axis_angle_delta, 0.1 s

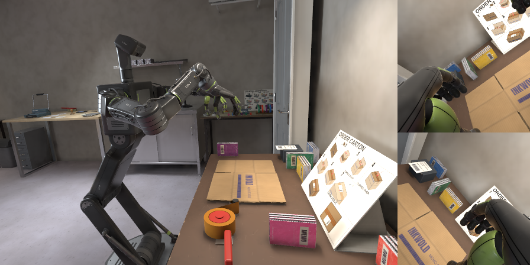R 522 -106 356, 8 8 -99, 92 38 11, 60, tips 15 9 124, 21 84 126, 4 85 125, -12 85 122, -27 89 109. L 452 94 336, 14 0 -99, -99 0 -14, 60, tips 15 -9 124, 21 -84 126, 4 -85 125, -12 -85 122, -27 -89 109. Base. Camera 593 -1136 528, -19 95 -23, 98 18 -7

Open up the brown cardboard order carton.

right position: 2.1 2.5 -4.5; rotation: 0.21 -0.31 0.93 9.7; gripper: 4.0; thumb: 0.0 1.1 0.0; index: 0.0 -1.1 0.0; middle: 0.0 -1.2 0.0; ring: 0.0 -1.2 0.0; little: 0.0 -1.2 0.0
left position: -0.7 -2.2 -4.8; rotation: 0.03 -1.00 0.00 3.6; gripper: 4.1; thumb: 0.0 -1.1 0.0; index: 0.0 1.1 0.0; middle: 0.0 1.2 0.0; ring: 0.0 1.2 0.0; little: 0.0 1.2 0.0
base: 0.0 0.0 0.0
